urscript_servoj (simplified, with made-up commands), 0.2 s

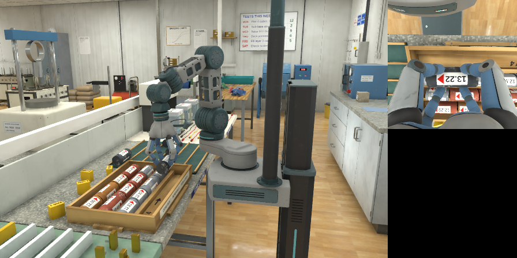R joints 35 -88 -5 127 -6 60 12, 338 125 123, -7 -1 -100, 70 71 -6, 54, tips 0 -36 156, 37 0 156, 0 37 156, -37 0 156. Torso joints 552. Base. Camera -46 1262 537, 22 -94 -24, -97 -23 -1
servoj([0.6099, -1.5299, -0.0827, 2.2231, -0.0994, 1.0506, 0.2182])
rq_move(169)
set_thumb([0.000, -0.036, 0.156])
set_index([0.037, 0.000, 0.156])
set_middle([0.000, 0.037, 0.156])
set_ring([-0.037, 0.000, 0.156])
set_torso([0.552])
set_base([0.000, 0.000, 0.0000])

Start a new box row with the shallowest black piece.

servoj([0.5159, -1.5327, 0.0227, 2.0997, -0.1382, 1.0603, 0.3532])
rq_move(192)
set_thumb([0.000, -0.013, 0.146])
set_index([-0.001, 0.000, 0.137])
set_middle([0.000, 0.000, 0.137])
set_ring([-0.001, 0.000, 0.138])
set_base([0.000, 0.000, 0.0003])
